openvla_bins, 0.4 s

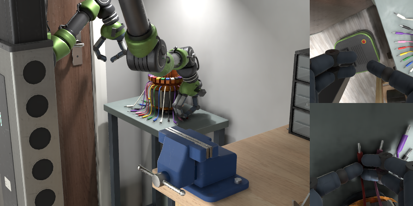R 111 54 1942, -19 96 18, -77 -4 -64, 0, tips 0 -7 129, 12 9 131, -12 6 132. L -175 -155 1927, -18 94 28, 97 13 18, 13, tips 0 16 130, 12 -14 131, -12 -14 131. Base. Camera 672, -1 -95 -32

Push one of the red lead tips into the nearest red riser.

128 125 127 128 128 128 0 128 130 127 128 127 127 128 126 127 128 128 128 128 128 128 27 128 128 128 128 128 128 128 128 128 128 128 128
